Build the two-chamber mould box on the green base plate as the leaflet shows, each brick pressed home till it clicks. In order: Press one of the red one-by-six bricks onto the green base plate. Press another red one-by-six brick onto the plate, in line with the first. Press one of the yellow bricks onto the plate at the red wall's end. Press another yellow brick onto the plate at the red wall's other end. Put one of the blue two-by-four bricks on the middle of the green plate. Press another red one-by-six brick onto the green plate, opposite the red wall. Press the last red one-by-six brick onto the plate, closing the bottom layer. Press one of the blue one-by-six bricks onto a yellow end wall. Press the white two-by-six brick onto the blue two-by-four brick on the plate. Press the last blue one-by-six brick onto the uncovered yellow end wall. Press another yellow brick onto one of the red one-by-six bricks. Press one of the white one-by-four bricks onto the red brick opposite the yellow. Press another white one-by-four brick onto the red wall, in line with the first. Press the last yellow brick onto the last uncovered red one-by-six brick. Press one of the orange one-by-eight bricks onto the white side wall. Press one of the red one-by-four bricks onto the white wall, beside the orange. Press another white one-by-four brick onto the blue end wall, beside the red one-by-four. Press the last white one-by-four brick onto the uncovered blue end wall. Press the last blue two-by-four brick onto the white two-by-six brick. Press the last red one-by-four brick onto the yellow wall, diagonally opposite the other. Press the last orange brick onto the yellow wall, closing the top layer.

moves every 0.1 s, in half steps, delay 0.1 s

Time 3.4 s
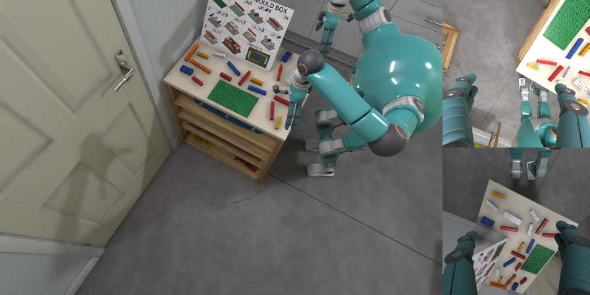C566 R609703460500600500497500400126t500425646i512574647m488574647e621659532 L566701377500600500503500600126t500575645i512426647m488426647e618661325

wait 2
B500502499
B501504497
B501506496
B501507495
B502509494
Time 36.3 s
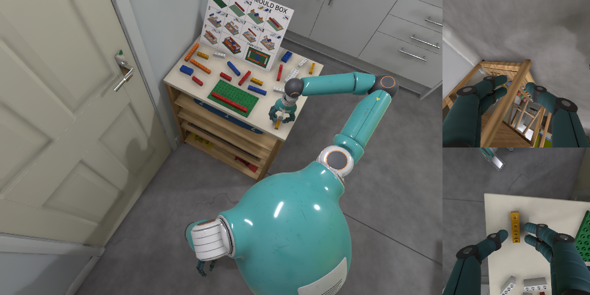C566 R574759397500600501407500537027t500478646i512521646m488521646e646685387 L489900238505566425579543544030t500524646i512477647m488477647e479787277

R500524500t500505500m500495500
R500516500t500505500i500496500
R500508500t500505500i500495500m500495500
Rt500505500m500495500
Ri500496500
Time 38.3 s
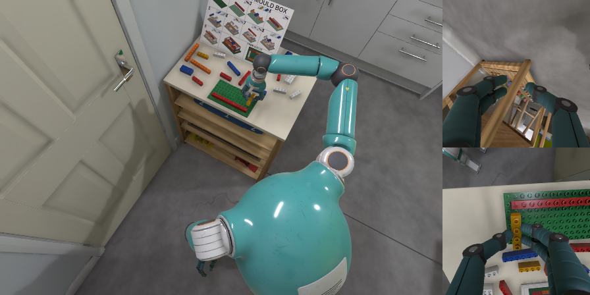C566 R542753423496600502413495550010t500487644i512514646m488514646e616686401 L489900238505566425579543543030t500524646i512477647m488477647e479787277

R502508501
R502506501
R500504500
hold
Rt500520490m500483493
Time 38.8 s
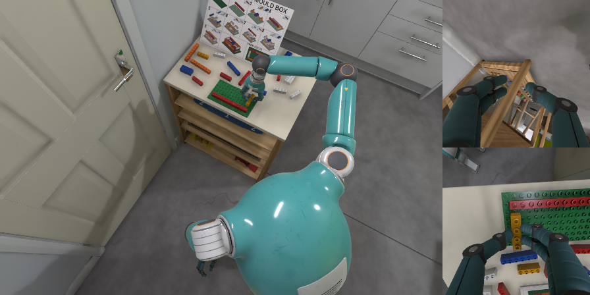C566 R542755423496600503413495550010t500487645i512514646m488514646e615687401 L489900238505566425579543543030t500524646i512477647m488477647e479787277

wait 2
R498504499
R499508497501500498500
R499514497
R500518500
R498520499
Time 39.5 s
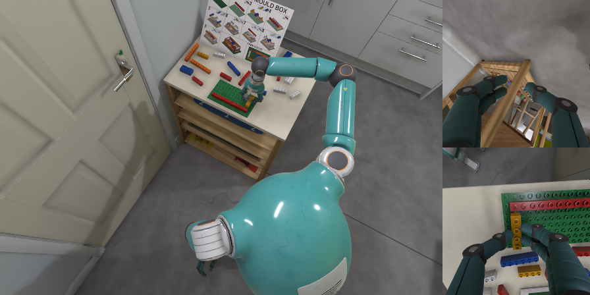C566 R542757422497600503413495550010t500487645i512514646m488514646e614688402 L489900238505566425579543543030t500524646i512477647m488477647e479787277

R499518497
R499514497
R499512497
R498510499
R500508500
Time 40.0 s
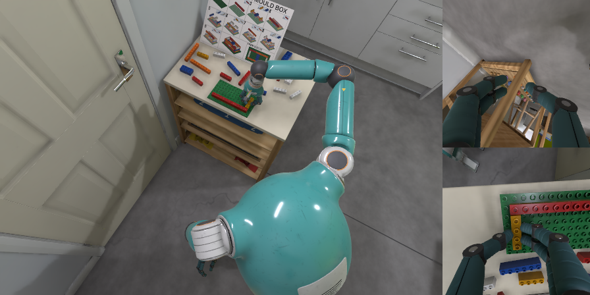C566 R541761422497600503413495550010t500487645i512514646m488514646e614690402 L489900238505566425579543543030t500524646i512477647m488477647e479787277

R500510500
R500514500
R500518500
R500520500
R500520500
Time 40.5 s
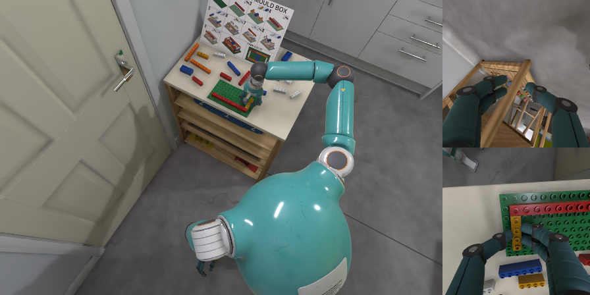C566 R541762422496600504413495550010t500487644i512514646m488513646e614690402 L489900238505567425579543544030t500524646i512477647m488477647e479787277

R500524500t500521490i500482493m500482492
Rt500523489
Rt500524487i500481492m500481492
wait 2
R500512500t500513495i500490497m500490497
R500504500t500500501i500500501m500499500
R500502500t500498500i500501500m500501500
R500500500498500499500t500498500i500503500m500503500
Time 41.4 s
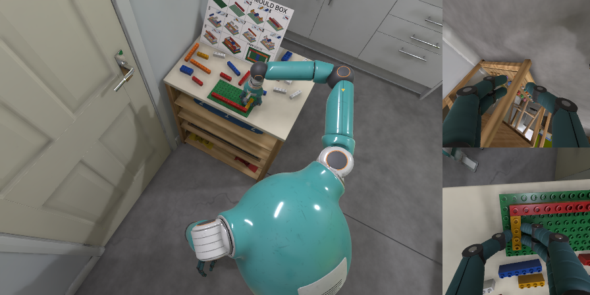C566 R541762422496600503413495550013t500485645i512515646m488514646e614690402 L489900238505566425579543544030t500524646i512477647m488477647e479787277

R500488500t500497499i500504499m500504499
R503474499t500501500i500499500m500499500e502482496
R514458498500498500500t500496500i500504500m500504500
R530450498498494499500t500495501m500504501
R564460497499490497500
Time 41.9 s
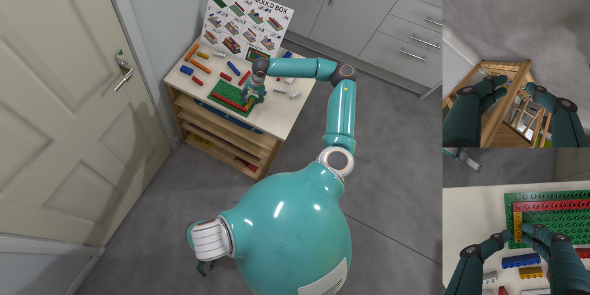C566 R543756422497600503413496549018t500482645i512517646m488517646e615687402 L489900238505566425579543543030t500524646i512477647m488477647e479787277

R592476496497486496500i500503500m500503500
R598490494497486496500t500498500m500502500
R588498496497488496500
R570502495497490496500t500499500
R551502497
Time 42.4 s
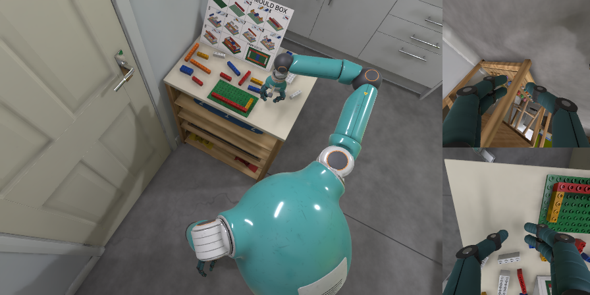C566 R566751420499600501408499539027t500478645i512521646m488521646e634685395 L489900238505566425579543543030t500524646i512477647m488477647e480787276

R528502498
hold
hold
hold
B504500500
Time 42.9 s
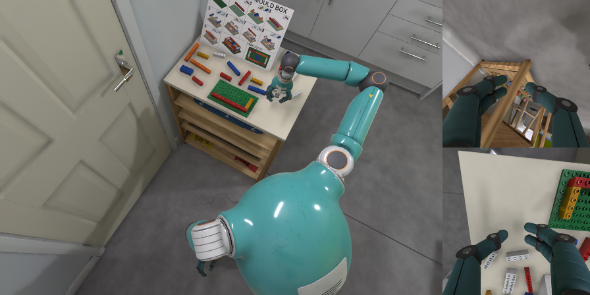C566 R571751420500600500407500537027t500478645i512521646m488521646e639685392 L489900238505566425579543543030t500524646i512477647m488477647e479787276

B516499500
R499502502500498500500 B531498500
B545498500
B553498501
B553498501
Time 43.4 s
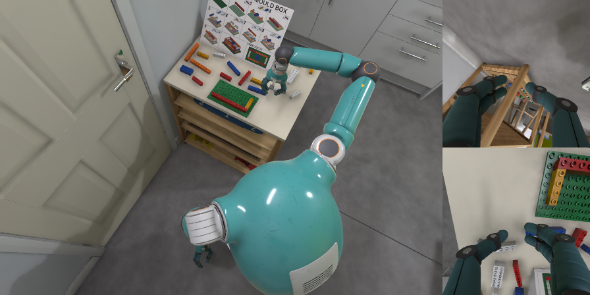C566 R563751436500600500407500536027t500478645i512521646m488521646e631685408 L482900254505567425579543544030t500524646i512477647m488477647e472787293

B547498500
B535498500
B519499500
hold
hold
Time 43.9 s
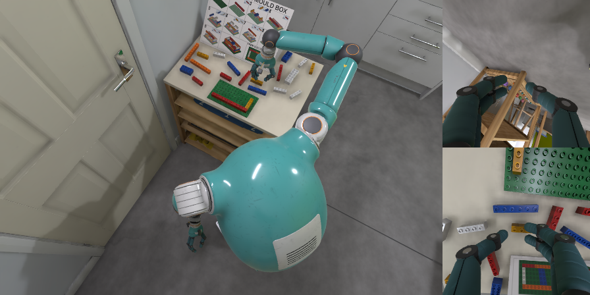C566 R556752451500600500407500536027t500478645i512521646m488521646e624685423 L474900269505566425579543544030t500524646i512477647m488477647e465787307

hold
hold
hold
hold
hold
R512500506
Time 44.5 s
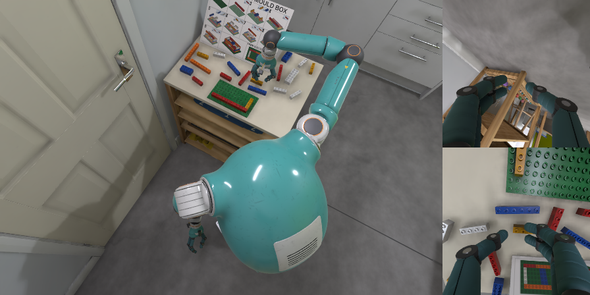C566 R556751450500600500407500536027t500478645i512521646m488521646e624685422 L475900268505566425579543544030t500524646i512477647m488477647e465787306

R528502512
R546502519
R563502526
R586502535
R602504543
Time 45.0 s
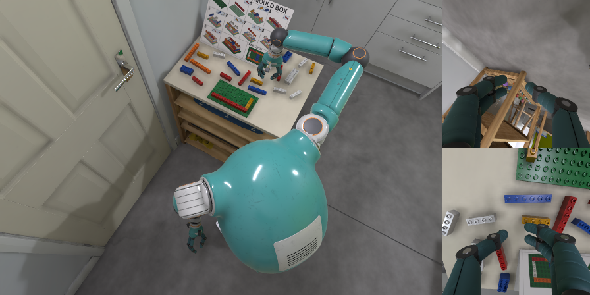C566 R568752455500600500407500536027t500478645i512521646m488521646e633685416 L475900268505566425579543544030t500524646i512477647m488477647e465787307

R611504546
R615504548
R617504549
R615504548
R611504546
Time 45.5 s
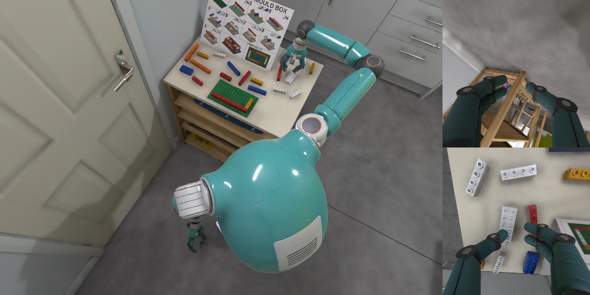C566 R598753468500600500407500536027t500478645i512521646m488521646e642685408 L475900268505566425579543544030t500524646i512477647m488477647e465787307

R608506544
R591506538
R572506530
R548510520
R529512513
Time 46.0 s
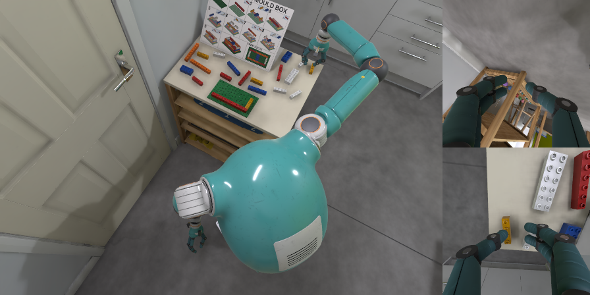C566 R623754478500600500407500536027t500477645i512521646m488521646e643686407 L475900268505566425579543544030t500524646i512477647m488477647e465787307

R512512506
R504508502
R500506500
hold
hold
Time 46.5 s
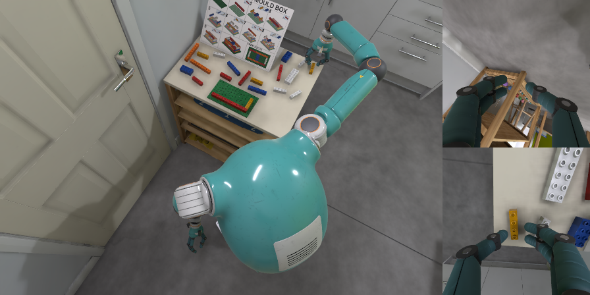C566 R626756479500600500407500536027t500478645i512521646m488521646e643687408 L475900268505566425579543544030t500524646i512477647m488477647e465787307

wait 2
R503504495
R505512491502502501500
R505522494
R504530497t500504500i500497500m500496500
R500526500i500491500
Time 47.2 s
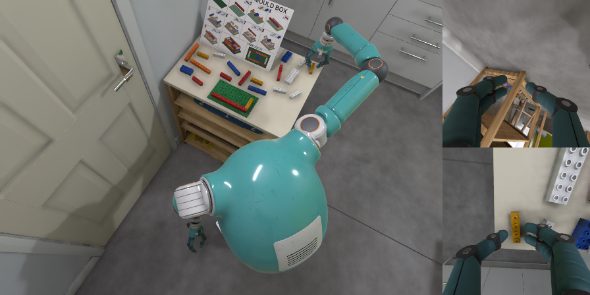C566 R627760478500600501407500537027t500478645i512521646m488521646e644687407 L475900268505566425579543544030t500524646i512477647m488477647e465787307

R497516501t500504500i500494500m500495500
Rt500504500m500495500
R500502500t500504500i500497500m500495500
Rt500504500m500496500
Rt500506498i500496499m500496499
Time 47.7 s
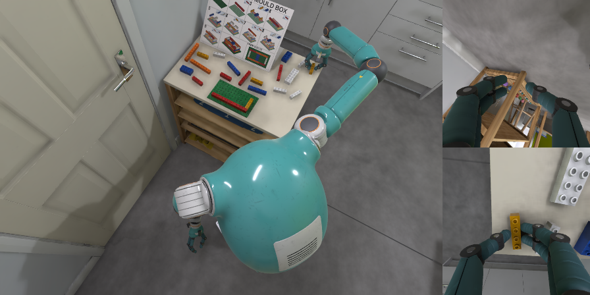C566 R626763478500600501407500537014t500484645i512515646m488515647e643687407 L475900268505566425579543544030t500524646i512477647m488477647e465787307

R500488500t500517492i500487495m500487495
R496474498t500527485i500479490m500479490
R482462495t500525486
R463456490t500524488
R435460482499502502500t500523488
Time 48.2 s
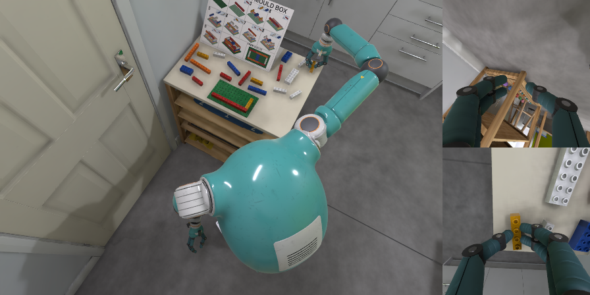C566 R624757477500600501407500537010t500487644i512513646m488513646e644686406 L475900268505566425579543544030t500524646i512477647m488477647e465787307

R410472474499504502500
R396486471
R388494469500504500500
R386498468499504502500
R388500469499504502500
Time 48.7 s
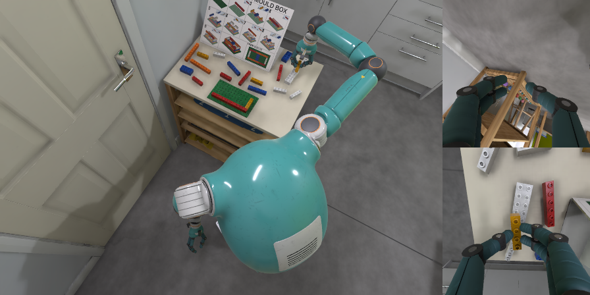C566 R598752470500600501408499540010t500487644i512513646m488513646e640686410 L475900268505566425579543544030t500524646i512477647m488477647e465787307

R388500469501504503500e465504534
R388500469501506503500e458504537
R388498469499506502500e453504539
R390500468499504502500
R388500469501504503500
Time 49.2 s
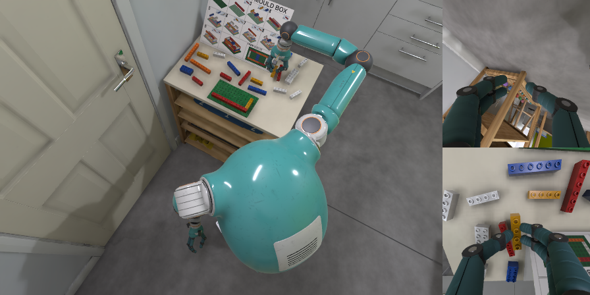C566 R567751461498600501410498544010t500487644i512513646m488513646e628688420 L475900268505566425579543544030t500524646i512477647m488477647e465787306

R388502469501506503500
R388500469
R388500469499504502500e416502536
R389500468501504503500
R389498468502504501500
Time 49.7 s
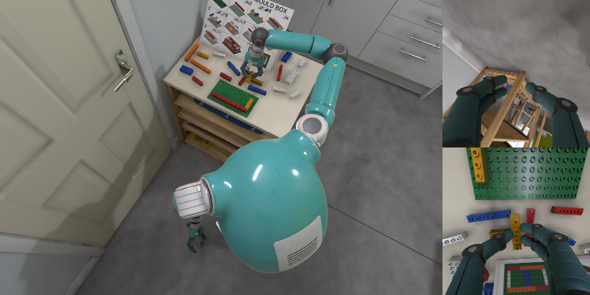C566 R536752453497600502412496548010t500487644i512513646m488513646e607690431 L475900268505566425579543544030t500524646i512477647m488477647e465787307

R392500469502504501500
R397502472499504502500
R413502476
R430502480502502501500e434498502
R449504485
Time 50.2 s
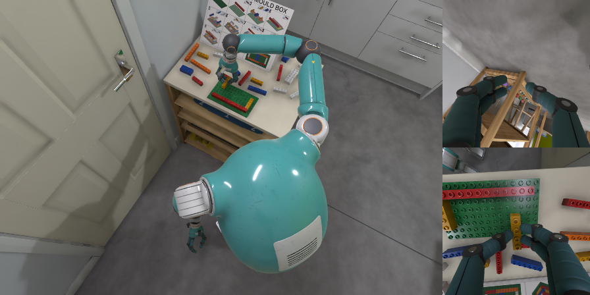C566 R512752446496600502414496550010t500487644i512513646m488513646e587692434 L475900268505566425579543544030t500524646i512477647m488477647e465787307

R467506490
R486510497499500502500
R497510501
R500508500
Rt500522489i500479491
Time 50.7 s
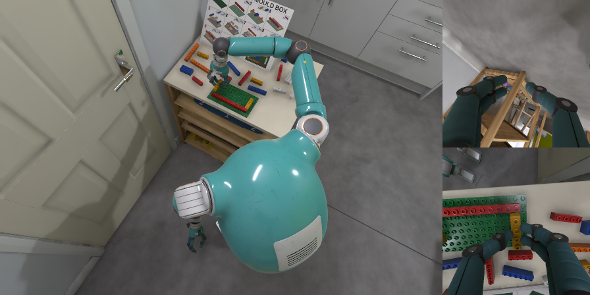C566 R504754444495600503414495551010t500487644i512513646m488513646e580693434 L475900268505566425579543544030t500524646i512477647m488477647e465787307

R500504500
hold
hold
hold
hold
R500500504499502502500t500521490i500481491m500481491
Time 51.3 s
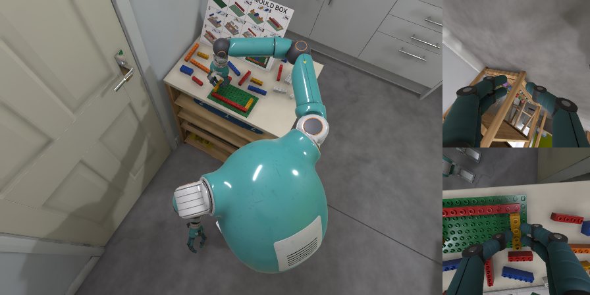C566 R504755444495600503414495551010t500486644i512513646m488513646e580693434 L475900268505566425579543544030t500524646i512477647m488477647e465787307

R498502508500502504500
R499504506
R501504503
R500510500
R500518500t500520490m500482492
